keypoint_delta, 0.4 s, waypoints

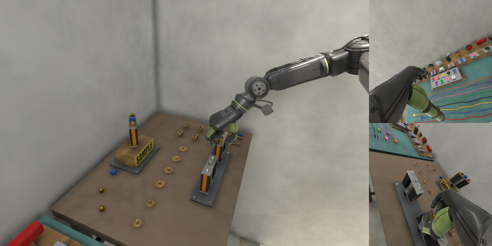R 135 438 583, 0 100 0, -97 0 -24, 10, tips 27 29 105, 17 65 108, 6 43 74, -10 40 66, -22 39 59. L -133 164 -168, 0 100 0, 99 0 -14, 96, tips 15 12 123, 21 -106 124, 4 -106 125, -13 -107 122, -28 -104 102. Base. Camera 547, 2 52 85, 100 -3 0

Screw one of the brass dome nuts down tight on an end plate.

R499502507494501501505501498t491500502i501500499m500500500r500500500l500500500 L497501503501499500501500500 B501499500
